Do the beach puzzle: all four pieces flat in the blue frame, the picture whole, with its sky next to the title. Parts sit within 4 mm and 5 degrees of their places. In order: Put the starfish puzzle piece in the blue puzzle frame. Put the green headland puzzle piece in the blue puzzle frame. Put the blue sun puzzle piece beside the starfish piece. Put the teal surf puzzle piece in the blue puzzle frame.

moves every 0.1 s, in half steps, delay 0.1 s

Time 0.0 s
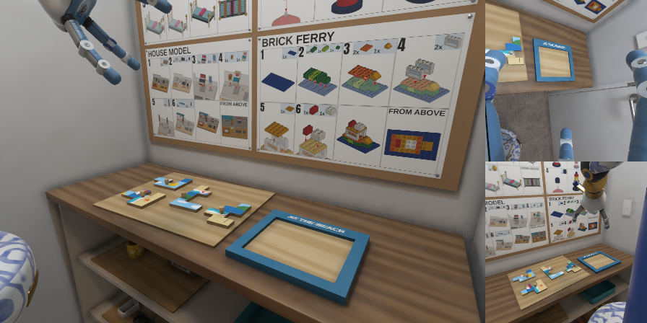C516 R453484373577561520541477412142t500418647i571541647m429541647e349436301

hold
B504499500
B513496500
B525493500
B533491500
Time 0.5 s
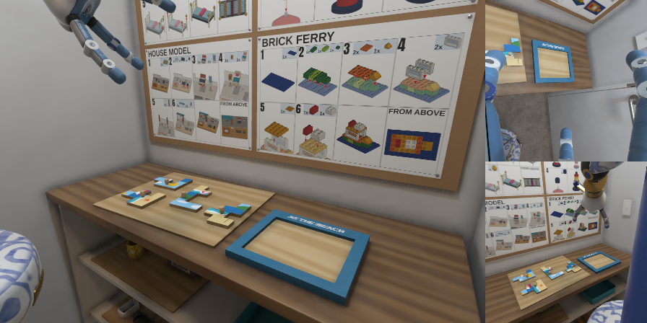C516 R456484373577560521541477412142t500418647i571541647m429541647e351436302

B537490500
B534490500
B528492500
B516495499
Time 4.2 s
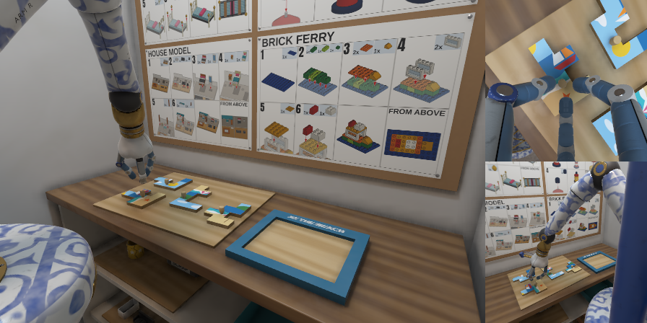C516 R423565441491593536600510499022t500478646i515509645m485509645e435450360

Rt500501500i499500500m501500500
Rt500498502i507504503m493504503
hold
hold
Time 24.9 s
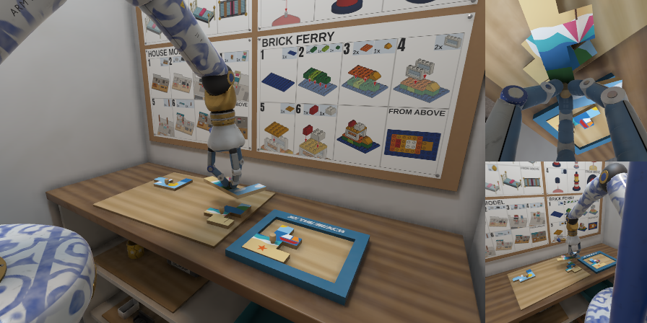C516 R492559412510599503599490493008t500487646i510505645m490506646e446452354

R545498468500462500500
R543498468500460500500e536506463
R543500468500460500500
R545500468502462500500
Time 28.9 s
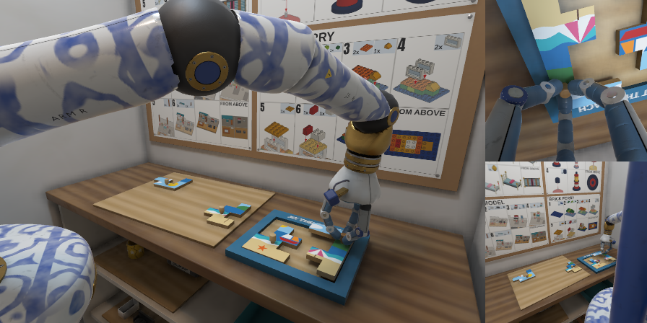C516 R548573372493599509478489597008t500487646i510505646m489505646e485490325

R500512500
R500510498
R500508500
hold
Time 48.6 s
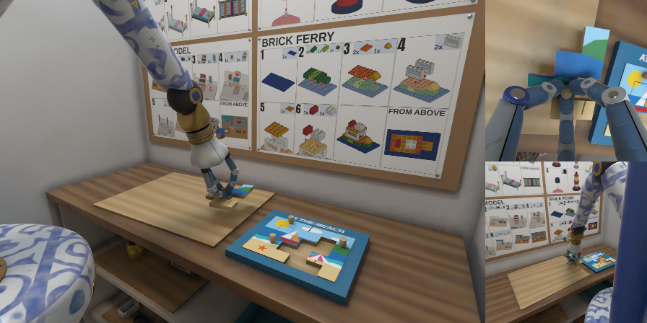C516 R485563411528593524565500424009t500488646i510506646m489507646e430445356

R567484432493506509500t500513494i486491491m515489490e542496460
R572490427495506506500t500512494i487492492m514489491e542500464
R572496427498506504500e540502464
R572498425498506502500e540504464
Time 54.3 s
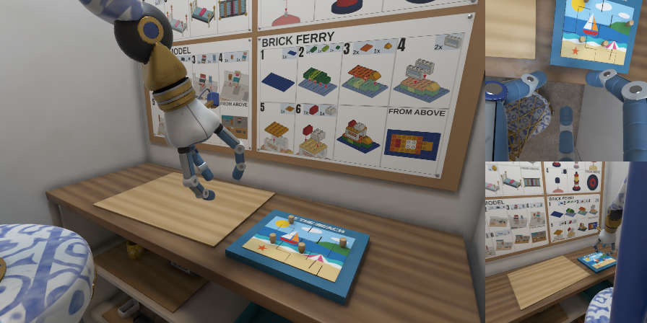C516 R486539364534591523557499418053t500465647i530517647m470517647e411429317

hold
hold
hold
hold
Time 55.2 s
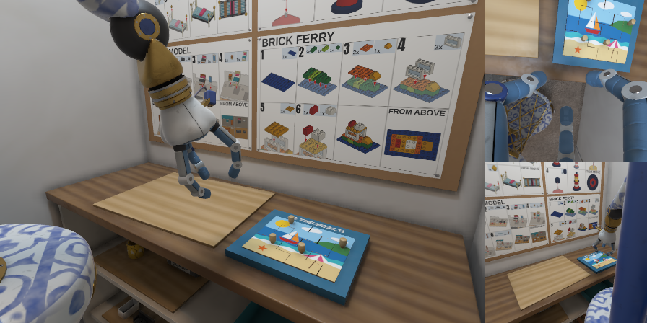C516 R484539364533592522557499418053t500465647i530517647m470517647e410429317

done
